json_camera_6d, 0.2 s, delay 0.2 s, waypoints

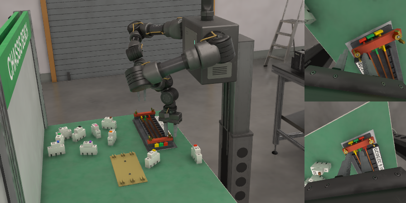R -62 -17 2180, 4 93 35, 100 -6 5, 24. L 96 168 1875, 4 94 35, -90 -12 43, 38. Base. Camera 895, -4 -93 -35
{"right": {"position": [-0.062, -0.017, 2.180], "rotation": [-0.065, -0.350, 0.935, 0.997, -0.064, 0.045], "gripper": 0.024}, "left": {"position": [0.096, 0.168, 1.875], "rotation": [-0.443, 0.334, -0.832, -0.895, -0.120, 0.429], "gripper": 0.038}, "base": [0.000, 0.000, 0.000]}

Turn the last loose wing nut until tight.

{"right": {"position": [-0.062, -0.017, 2.181], "rotation": [-0.055, -0.352, 0.934, 0.998, -0.054, 0.039], "gripper": 0.024}, "left": {"position": [0.118, 0.161, 1.890], "rotation": [-0.323, 0.346, -0.881, -0.945, -0.075, 0.317], "gripper": 0.038}, "base": [0.000, 0.000, -0.001]}
